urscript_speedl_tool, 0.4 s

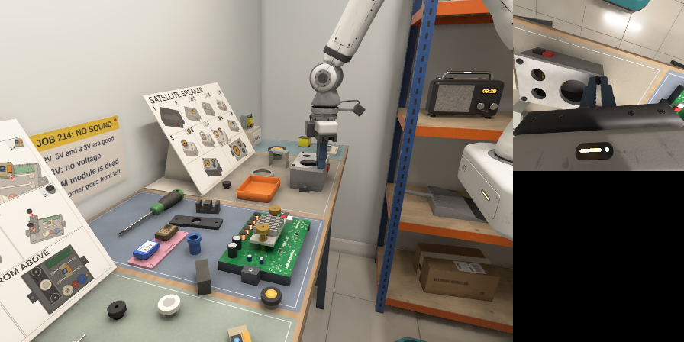R 172 275 781, 0 100 0, 3 0 -100, 7. Base. Camera 357, 0 35 94, 100 1 0

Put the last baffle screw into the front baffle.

speedl(in_tool([0.000, 0.000, 0.000, 0.00, 0.00, -0.36]), a=5)
rq_move(203)
set_base([0.000, 0.000, 0.000])
